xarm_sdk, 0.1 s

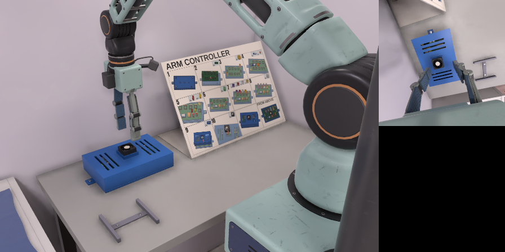R 624 49 138, 1 0 -100, -100 0 -1, 68. Base. Camera -210 448 598, 72 -52 -45, -59 -81 -1
arm.set_servo_cartesian([623.9, 49.2, 137.9, -179.3, -0.3, -89.9])
arm.set_gripper_position(420)
base.move(0.0, 0.0, 0.0)

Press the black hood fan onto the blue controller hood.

arm.set_servo_cartesian([590.7, 46.6, 173.9, -179.7, -0.3, -89.8])
arm.set_gripper_position(495)
